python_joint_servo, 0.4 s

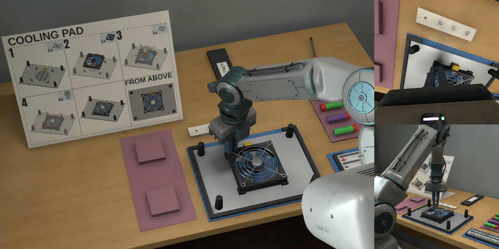R joints -10 43 35 93 -29 53 -165, 516 311 51, 0 0 -100, 65 -76 0, 8. Torso joints 453. Base. Camera -353 355 1181, 64 5 -77, 7 -100 -1
arm.servo_j([-0.180, 0.753, 0.613, 1.627, -0.512, 0.928, -2.871])
arm.gripper.move(0.008)
torso.move(0.453)
base.move(0.000, 0.000, 0.000)

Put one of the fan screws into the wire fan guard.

arm.servo_j([-0.182, 0.755, 0.611, 1.628, -0.515, 0.924, -2.869])
arm.gripper.move(0.000)
